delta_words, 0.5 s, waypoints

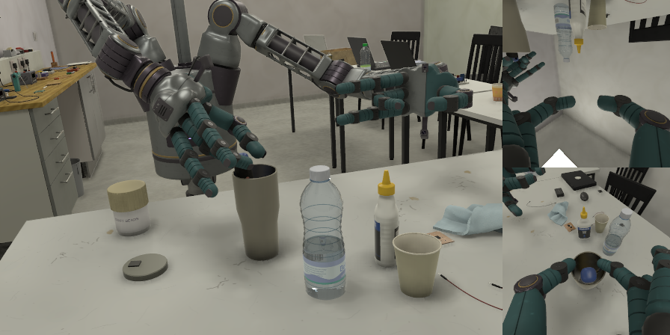R -34 284 967, 75 61 -27, -33 -2 -95, 49, tips 0 -39 232, 37 148 220, 0 38 234, -37 145 221. L 329 226 1021, -44 0 -90, 90 0 -44, 45, tips 0 38 208, 37 -164 206, 0 -35 211, -37 -161 209. Camera 511, -3 31 95, 100 9 0

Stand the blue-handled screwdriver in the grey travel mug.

R up 13 tipaway 0 open 3t500498500i500515488m500502500r500518486 L right 0 close 1t500500500i500501500m500500500r500497497
